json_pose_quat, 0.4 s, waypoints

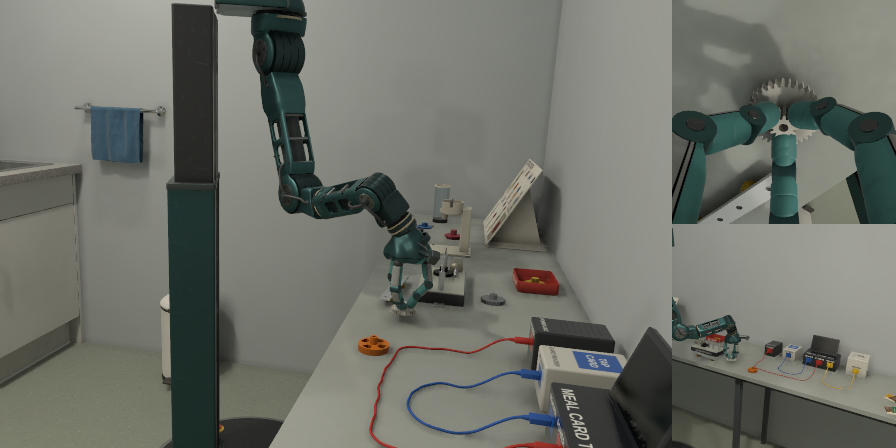R 338 -332 42, 1 0 -100, -98 19 -1, 10, tips 0 -12 151, 11 6 151, -13 8 152. Base. Camera 4 -1481 453, 15 97 -21, 99 -15 4
{"arm": {"position": [0.338, -0.332, 0.042], "rotation": [0.003, -0.635, 0.773, -0.002], "gripper": 0.010, "thumb": [0.000, -0.012, 0.151], "index": [0.011, 0.006, 0.151], "middle": [-0.013, 0.008, 0.152]}, "base": [0.000, 0.000, 0.000]}

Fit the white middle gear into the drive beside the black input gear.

{"arm": {"position": [0.264, -0.314, 0.171], "rotation": [-0.003, -0.527, 0.849, -0.027], "gripper": 0.000, "thumb": [0.000, 0.002, 0.144], "index": [-0.006, -0.003, 0.140], "middle": [0.007, -0.004, 0.139]}}
